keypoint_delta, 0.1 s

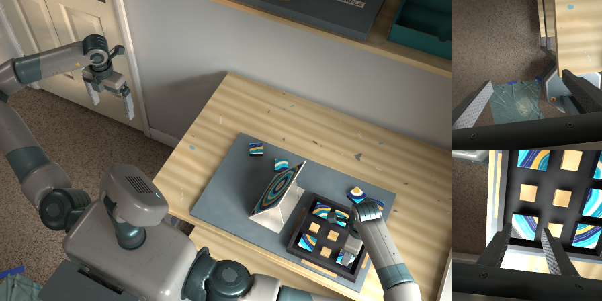R 370 1505 663, 0 100 0, 46 0 89, 54. L -388 1277 1082, 0 100 0, 89 0 -46, 128. Base. Camera 1578, -1 82 58, 100 1 0

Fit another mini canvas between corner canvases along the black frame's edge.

R522488532500500499499500500 L500500500 B500500500
